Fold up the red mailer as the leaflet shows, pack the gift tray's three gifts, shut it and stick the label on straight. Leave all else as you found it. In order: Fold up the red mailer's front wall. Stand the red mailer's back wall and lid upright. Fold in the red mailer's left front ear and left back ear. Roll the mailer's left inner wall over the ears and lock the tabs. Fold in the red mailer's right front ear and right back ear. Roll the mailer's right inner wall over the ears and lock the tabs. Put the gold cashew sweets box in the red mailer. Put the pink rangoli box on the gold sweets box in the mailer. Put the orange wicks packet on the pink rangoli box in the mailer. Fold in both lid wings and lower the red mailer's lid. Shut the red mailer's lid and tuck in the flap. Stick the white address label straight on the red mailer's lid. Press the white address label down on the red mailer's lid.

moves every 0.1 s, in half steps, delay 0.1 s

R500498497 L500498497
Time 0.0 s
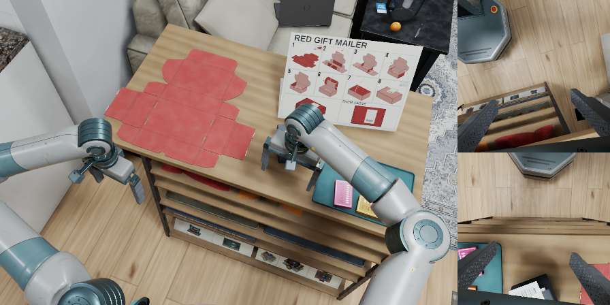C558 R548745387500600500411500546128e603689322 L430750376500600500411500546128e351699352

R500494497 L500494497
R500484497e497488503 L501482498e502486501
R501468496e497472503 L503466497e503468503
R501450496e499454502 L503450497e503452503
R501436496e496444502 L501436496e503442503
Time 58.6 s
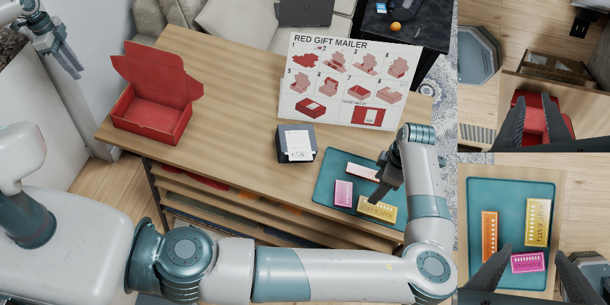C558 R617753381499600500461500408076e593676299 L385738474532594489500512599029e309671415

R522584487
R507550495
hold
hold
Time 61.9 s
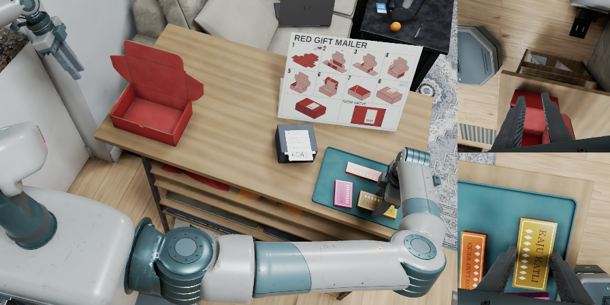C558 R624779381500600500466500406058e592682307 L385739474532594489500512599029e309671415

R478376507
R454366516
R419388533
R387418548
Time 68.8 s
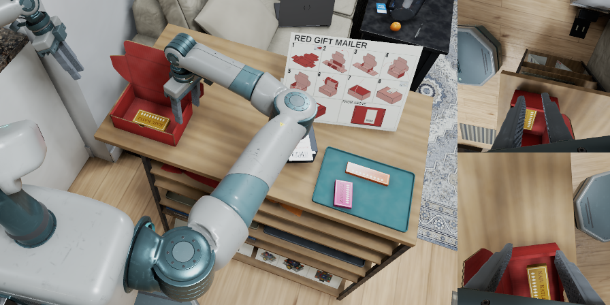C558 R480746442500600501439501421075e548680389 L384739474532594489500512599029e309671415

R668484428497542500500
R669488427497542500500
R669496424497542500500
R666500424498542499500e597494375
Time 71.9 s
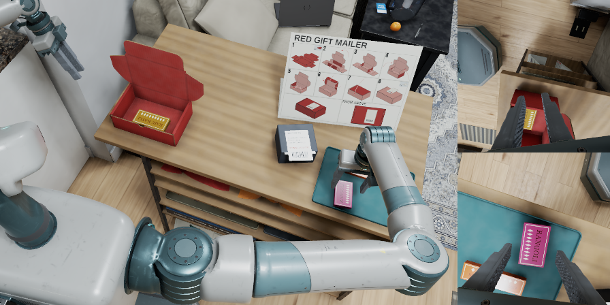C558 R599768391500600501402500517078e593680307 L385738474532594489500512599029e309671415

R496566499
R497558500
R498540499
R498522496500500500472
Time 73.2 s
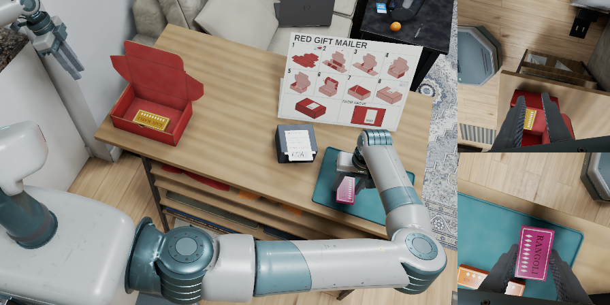C558 R597766391500600501401500517054e593679307 L385738474532594489500512599029e309671415

R384416548498462499500
R360444561498454499500
R348462569498450499500
R342474569499448502500
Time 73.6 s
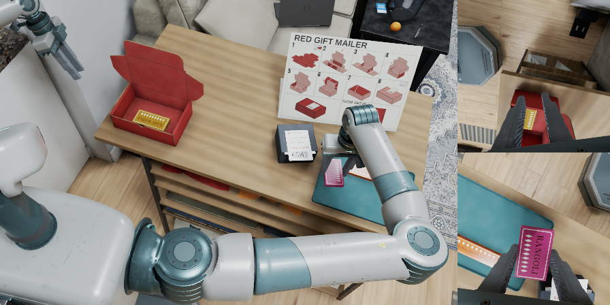C558 R582753398501600500400501500054e592677313 L385738474532594489500512599029e309671415

R339478570500446503500
R338480568500446503500e469506621
R338480568502448501500e462498626
R338478568500448500500e452498635
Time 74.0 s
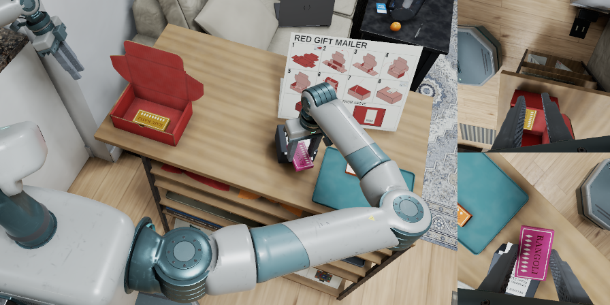C558 R557750409500600500404500470054e589679330 L385738474532594489500512599029e309671415

R338480568500448500500e444502634
R339478570500448500500e433502638
R339482570500448500500e425502636
R339486567502450501500e416498634
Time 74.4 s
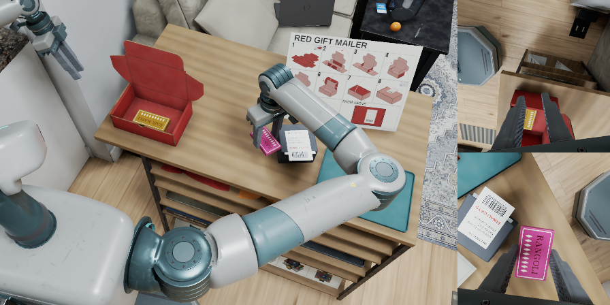C558 R528746422501600500419500441054e578678357 L385739474532594489500512599029e309671415

R339490567502452501500
R337496566502456501500
R337502566502460501500
R337512563500466500500
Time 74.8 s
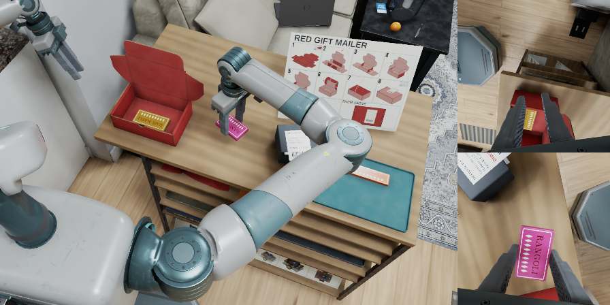C558 R505745432500600500435500424054e566678372 L384739474532594489500512599029e309671415

R337520563502470501500
R338526561502474501500e364516599
R340530560502476501500
R340532560502478501500
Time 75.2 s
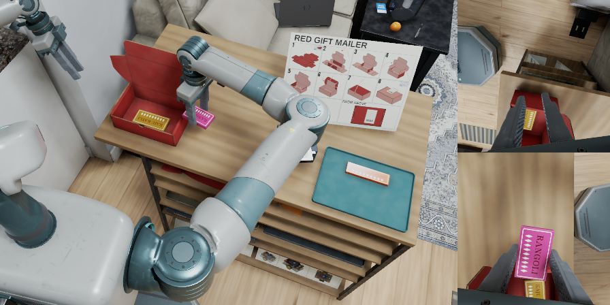C558 R479748442500600499450499413054e546681390 L384739474532594489500512599029e309671415

R340534560502478501500
R340536560503478500500
R349534555503480500500e343516549
R392524539504486501500
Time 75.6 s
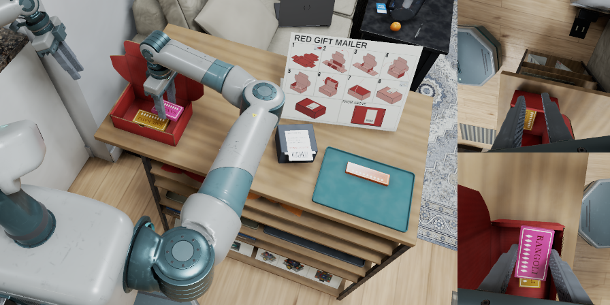C558 R453754452500600499461499408054e522684403 L384739474532594489500512599029e309671415

R442510521
R481500507
hold
hold
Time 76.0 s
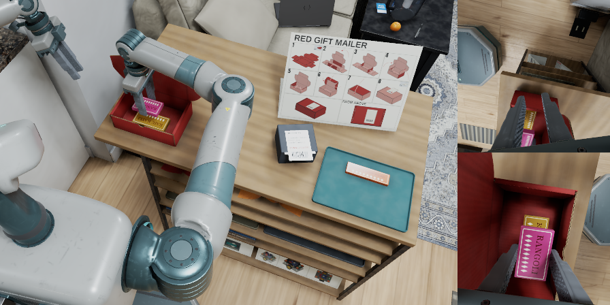C558 R439757457500600500467500406054e508685406 L384739474532594489500512599029e309671415

hold
hold
hold
R504498495
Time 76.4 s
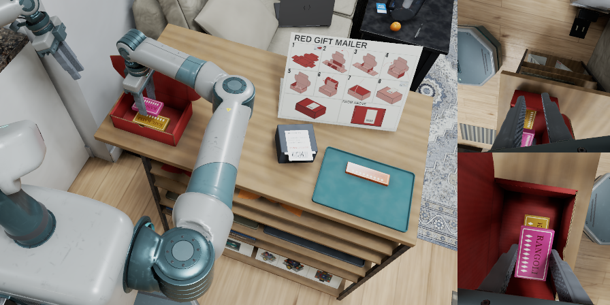C558 R439757457500600500467500406054e508685406 L384739474532594489500512599029e309671415

hold
hold
hold
hold
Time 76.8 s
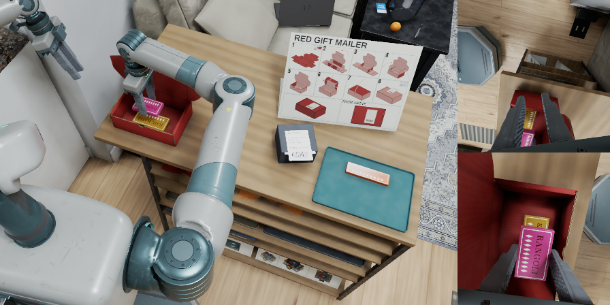C558 R439757457500600500467500406054e508685406 L384739474532594489500512599029e309671415

R501530498
R501562498
R501588498
R501590498
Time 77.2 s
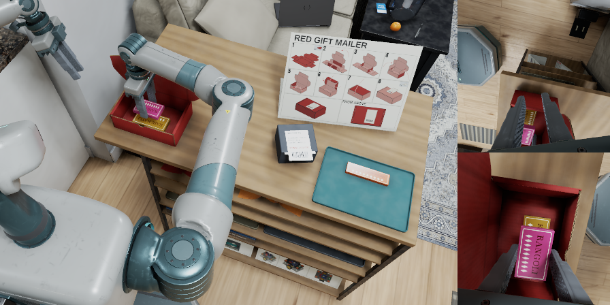C558 R439763457500600500467500406054e508687406 L384739474532594489500512599029e309671415

R501570498
R501548496
R501526496
R503510497500500500514
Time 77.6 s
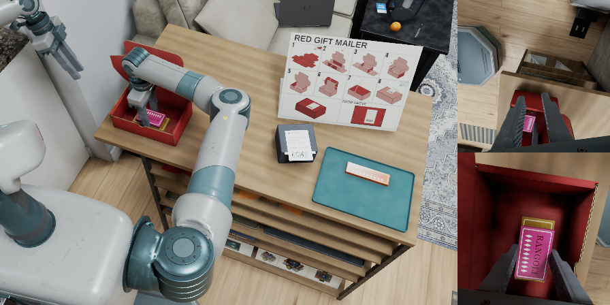C558 R439774458500600500467500406054e506695405 L384739474532594489500512599029e309671415

hold
hold
hold
R500490497
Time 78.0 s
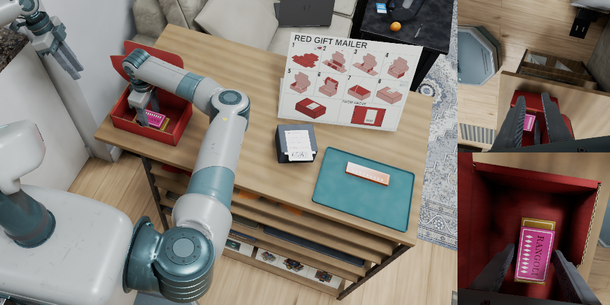C558 R439775458500600500467500406068e506696405 L384739474532594489500512599029e309671415

R500448497
R504402495e509446508
R526372488e537424503
R555372476
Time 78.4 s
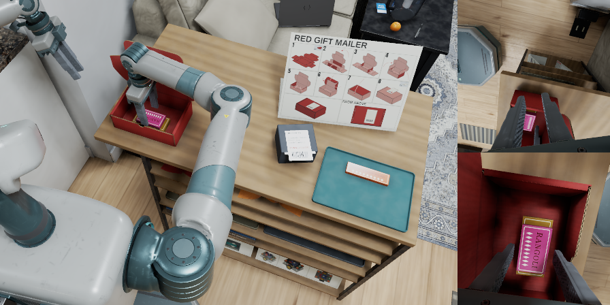C558 R439766458500600500467500406068e507693405 L384739474532594489500512599029e309671415

R596400459
R631432447500500500497
R654456438
R664468433497500500497e645486433
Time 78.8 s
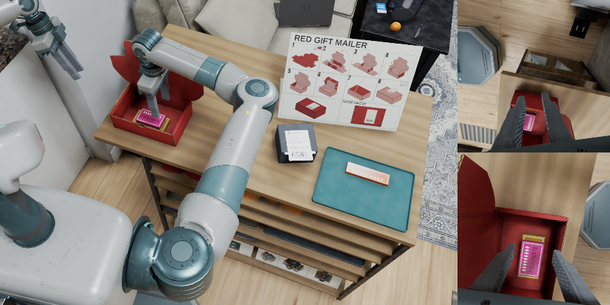C558 R454751452500600501467501406065e521682403 L384739474533594489500512599029e309671415

R665472431e645482422
R664472433
R665476434
R668480437498502499496
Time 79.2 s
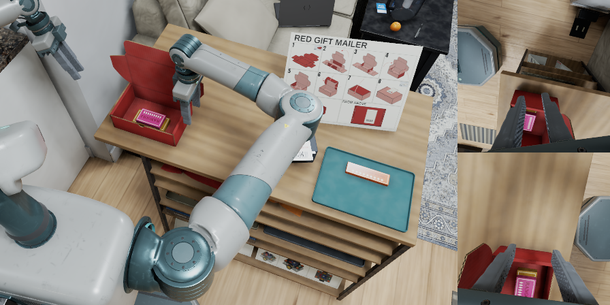C558 R484746441500600501467501406063e551679387 L384739474533594489500512599029e308672415

R670488441
R672492445e604490392
R671498450 Le506498505
R672500454e584494390
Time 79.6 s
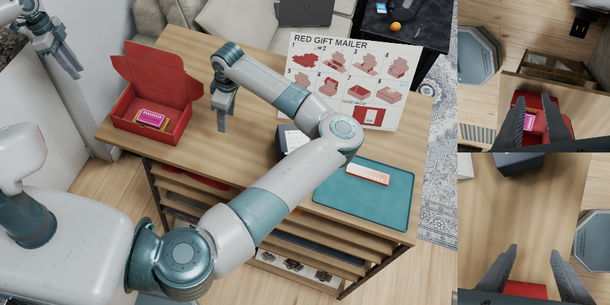C558 R507744433500600501466501406059e565678374 L384739474532594489500512599029e308672415

R671502455e573500391 Le506496502
R673508456e563506396
R673508459
R672510461
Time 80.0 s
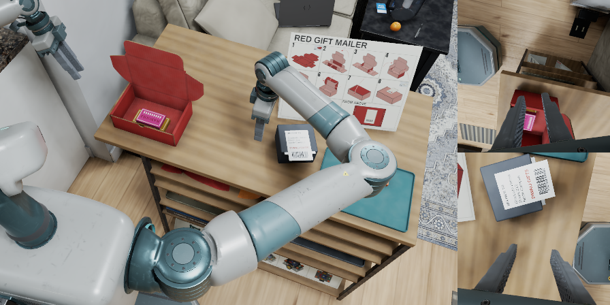C558 R539745426500600500466500406059e581677351 L385739474532594489500512599029e309672415

R672510461
R672508461
R673508459e526496427
R672508461
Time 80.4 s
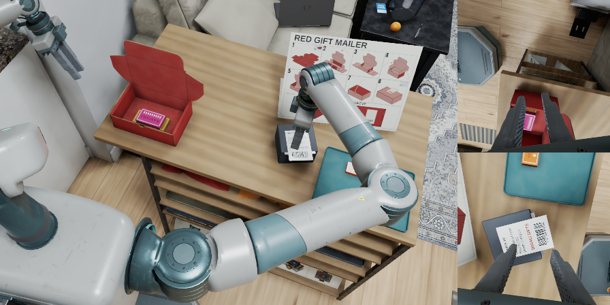C558 R566747420500600500466500406059e587678337 L385738474532594489500512599029e309672415

R672508461
R672510461
R672510461
R669514461
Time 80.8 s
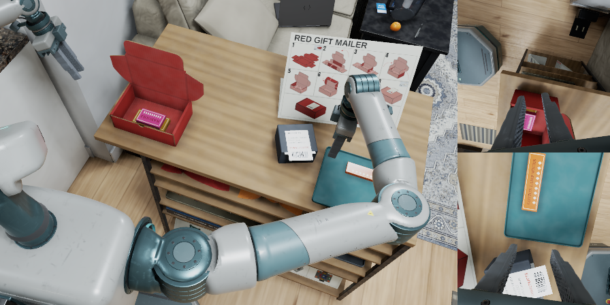C558 R591749415499600500466500406059e589677330 L385739474532594489500512599029e309671415

R659526463e500504506
R642546467
R602580477
R560602486
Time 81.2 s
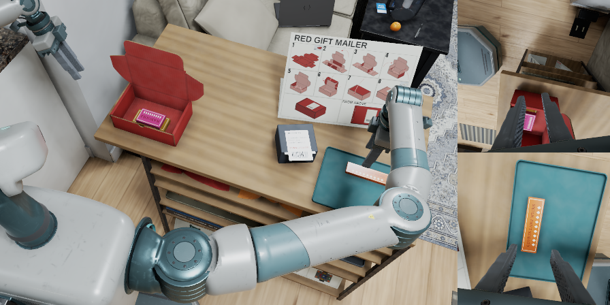C558 R618756409499600500466500406059e589679329 L385738474532594489500512599029e309671415

R525586493
R507550498
R500518500501500498500
hold
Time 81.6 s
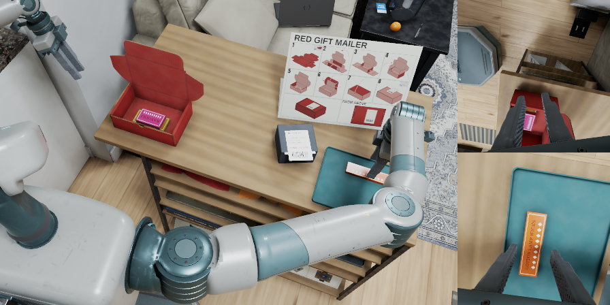C558 R622767409500600500466500406059e588683331 L385739474532594489500512599029e309671415

hold
hold
R497520500
R494542500
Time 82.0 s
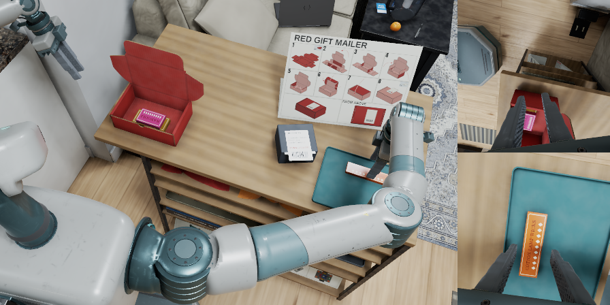C558 R622767409500600500466500406059e588684331 L385738474532594489500512599029e309671415

R494556500
R496552499
R498536499
R498520496
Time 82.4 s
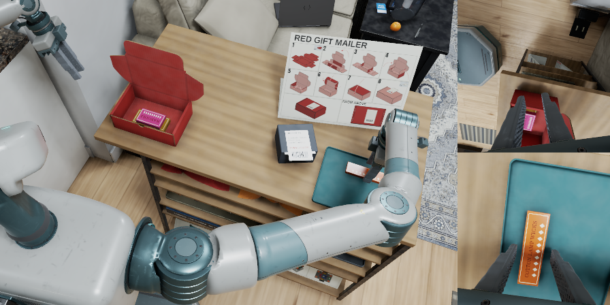C558 R621776409500600500466500406059e587687333 L385739474532594489500512599029e309671415

R497508495
R495502490
R495502490
R495504493
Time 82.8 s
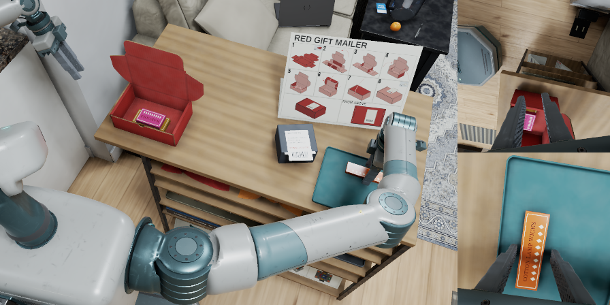C558 R621778408500600500466500406059e588688332 L385738474532594489500512599029e309671415

R498504496
R497504497500500500476
hold
hold
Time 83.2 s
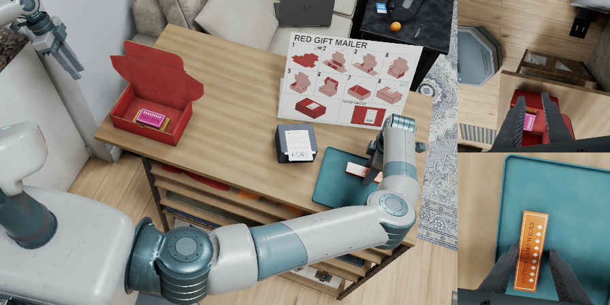C558 R621779408500600500466500406040e587689332 L385739474532594489500512599029e309671415

R498498499500500500493
R498490499
R498452499
R496408499e506460490
R477376502
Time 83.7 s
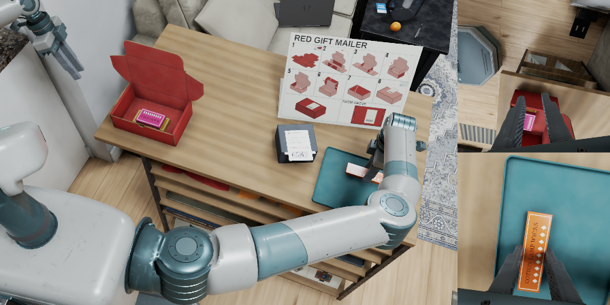C558 R621776408500600500466500406039e588688332 L385739474532594489500512599029e309671415

R449368506
R409390516
R374418526
R348448532e498484514
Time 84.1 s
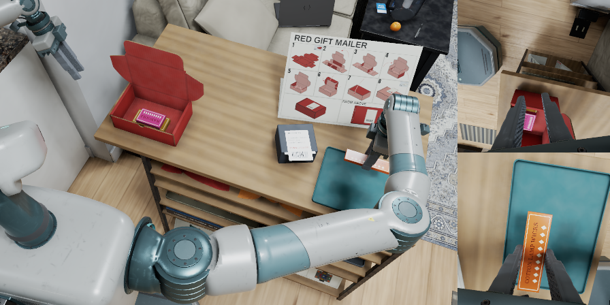C558 R612757410500600501466501406039e590680327 L385738474532594489500512599029e309671415

R332466535e495488524
R327476535
R325480534
R324482535
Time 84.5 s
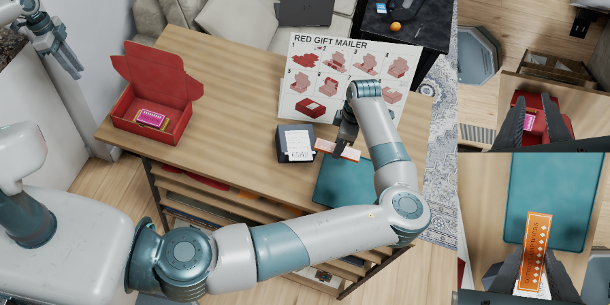C558 R583751416501600500466501406039e589678331 L385739474532594489500512599029e309671415

R324482535
R323482537e472498581
R324482535
R324482535
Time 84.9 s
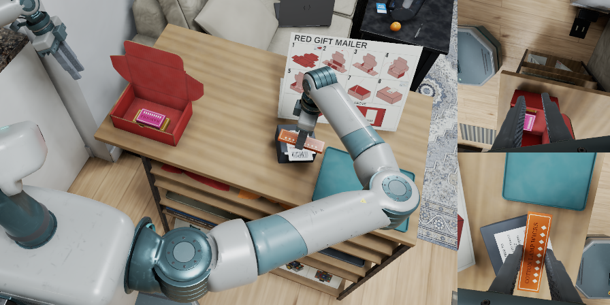C558 R559749421501600500466501406039e586678338 L385739474532594489500512599029e309671415

R324482535
R325482537
R325484537e432498615
R327488538
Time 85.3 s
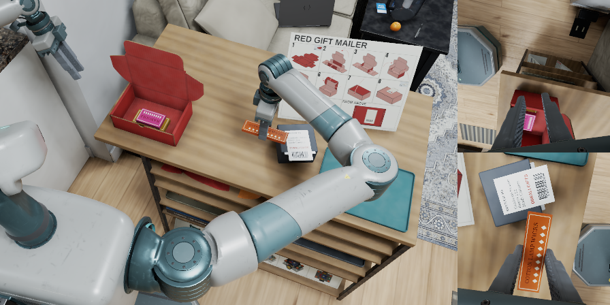C558 R531746428500600500466500406039e579678354 L385739474532594489500512599029e309671415

R328492539
R329498542
R330504546
R332514550e382512612
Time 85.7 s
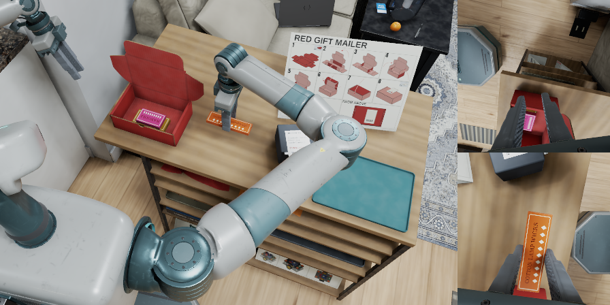C558 R503745434500600500466500406039e566678373 L384739474532594489500512599029e309671415

R334520554e374512605
R335526556e368514597
R335530559
R338532558
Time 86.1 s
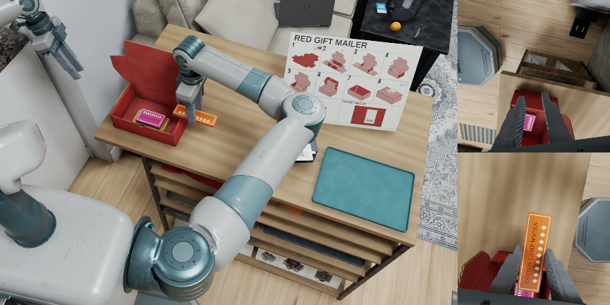C558 R473749445500600499466499406039e541681394 L384739474532594489500512599029e309671415

R338534561
R340536560503498500500
R348534556e338518553
R391524540
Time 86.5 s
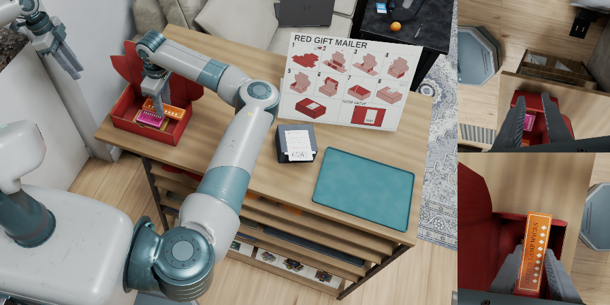C558 R450754453500600499467499406039e522684402 L384739474532594489500512599029e309671415

R441512523
hold
hold
hold
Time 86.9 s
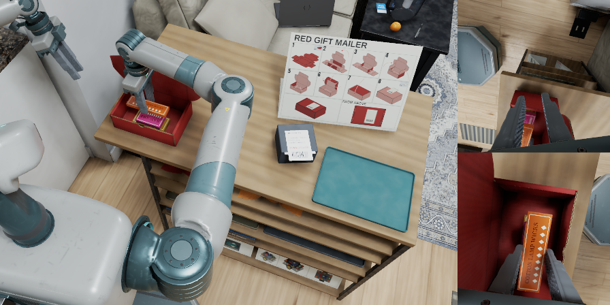C558 R439757457500600500467500406039e508685406 L384739474532594489500512599029e309671415

hold
hold
R498538496
R498576496500498500500
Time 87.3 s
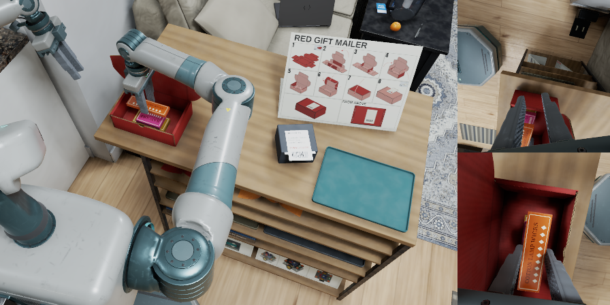C558 R439758458500600500467500406039e507685406 L384739474533594489500512599029e309671415

R500590497
R501572498
R501542498
R501518496502500501514
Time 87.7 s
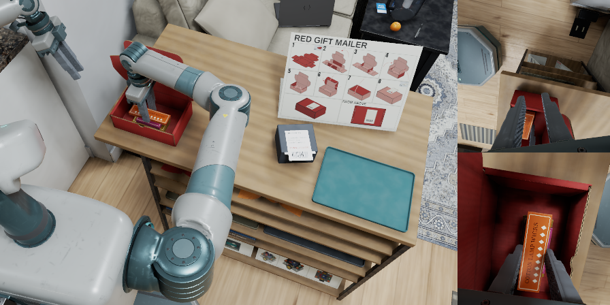C558 R439770458500600500468500405039e506692406 L384739474532594489500512599029e309671415

hold
hold
hold
R501492498
R501466498
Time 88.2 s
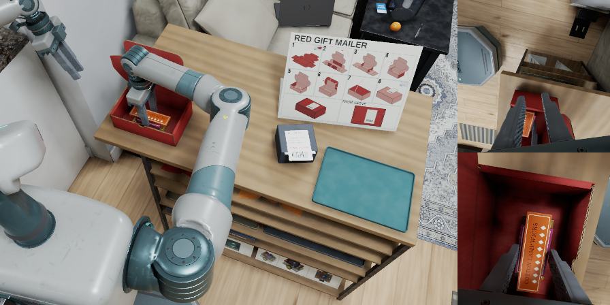C558 R439772457500600500468500405053e506694405 L384739474532594489500512599029e309671415

R501434498
R500410497
R505398494e506438508
R526386485498500496500e521428503
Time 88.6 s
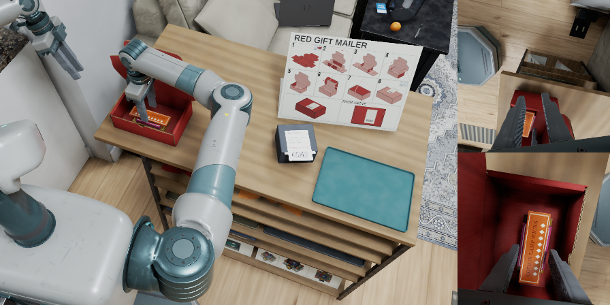C558 R439764458500600500468500405053e507690406 L384739474532594489500512599029e309671415

R552376474498500493497 L507494498502502504500
R577374472495500490500 L536476505508512518500
R596378475494500489496 L570456511514526536505
R613390489492500488500 L599438517521538550500
